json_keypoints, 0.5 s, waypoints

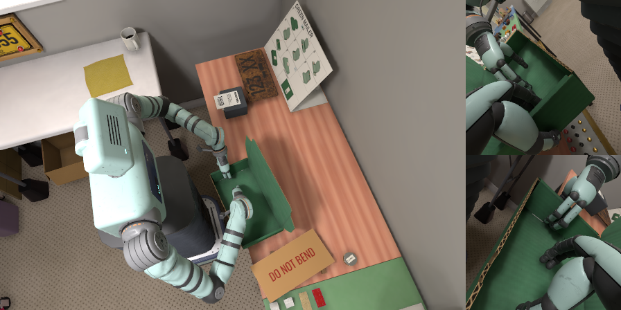R 327 -67 877, 0 -5 -100, 16 99 -5, 61, tips 12 3 104, 18 76 105, 4 77 106. L 306 70 879, 0 0 -100, -15 99 0, 24, tips 13 -25 103, 18 -62 105, 3 -63 105. Base. Camera 278 -418 2202, 6 39 -92, 96 -27 -5
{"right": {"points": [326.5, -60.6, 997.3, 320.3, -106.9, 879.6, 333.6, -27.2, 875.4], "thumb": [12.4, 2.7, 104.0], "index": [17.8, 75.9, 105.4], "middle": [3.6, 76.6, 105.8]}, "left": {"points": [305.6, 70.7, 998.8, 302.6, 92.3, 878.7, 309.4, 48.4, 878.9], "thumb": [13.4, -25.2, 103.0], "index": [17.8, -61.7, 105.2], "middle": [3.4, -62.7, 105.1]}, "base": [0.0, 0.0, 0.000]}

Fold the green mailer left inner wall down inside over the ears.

{"right": {"points": [328.9, -60.3, 996.1, 322.6, -106.1, 878.6, 335.5, -28.5, 874.1], "thumb": [12.5, 2.7, 104.0], "index": [17.6, 75.8, 105.4], "middle": [3.3, 74.0, 105.7]}, "left": {"points": [307.8, 70.5, 998.2, 305.9, 83.6, 878.2, 309.9, 56.9, 878.2], "thumb": [13.5, -34.6, 100.5], "index": [17.1, -51.0, 103.2], "middle": [3.5, -57.6, 104.0]}, "base": [0.1, 0.1, 0.000]}
